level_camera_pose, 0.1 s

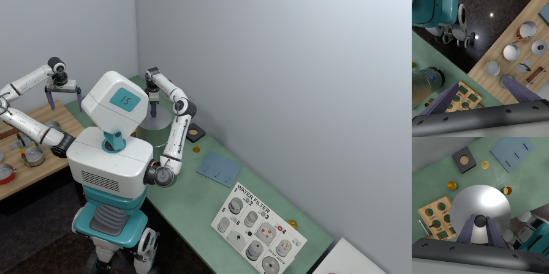R -150 1239 1349, 0 100 0, 18 0 -98, 32. L -579 1180 1268, 0 100 0, -100 0 -5, 128. Base. Camera 1586, 8 72 69, 99 -11 0
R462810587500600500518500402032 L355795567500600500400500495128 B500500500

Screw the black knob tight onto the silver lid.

R463810587500600500518500402055
